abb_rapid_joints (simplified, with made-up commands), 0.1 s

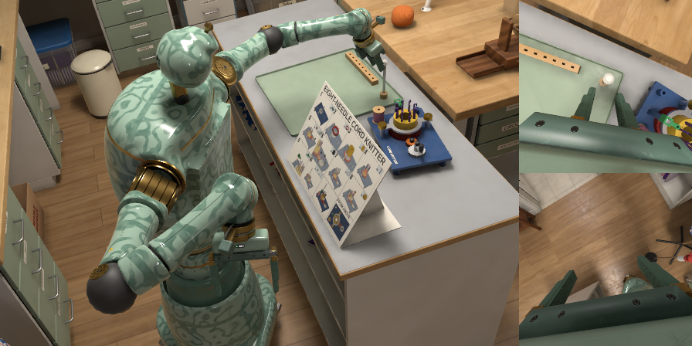R joints 156 77 -124 137 -146 148 -113, 344 -399 283, 10 -41 -91, -96 -26 1, 110. L joints 57 76 -37 74 93 -94 63, 507 657 157, 30 26 -92, 66 -75 0, 36. Torso joints 282. Base. Camera 659 -1030 1241, -27 69 -68, 96 25 -12
T_ROB_R: MoveAbsJ [156.1,76.9,-124.3,136.5,-146.0,147.8,-113.1], v10, fine, tool0;
T_ROB_R: g_MoveTo 110.0;
T_ROB_L: MoveAbsJ [57.0,76.0,-37.0,74.4,93.1,-94.3,62.8], v10, fine, tool0;
T_ROB_L: g_MoveTo 36.0;
Set_torso [281.8];
Set_base [0.0,0.0,0.0];

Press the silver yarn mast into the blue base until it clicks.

T_ROB_L: MoveAbsJ [56.8,75.6,-37.1,73.7,92.6,-93.6,62.2], v30, fine, tool0;
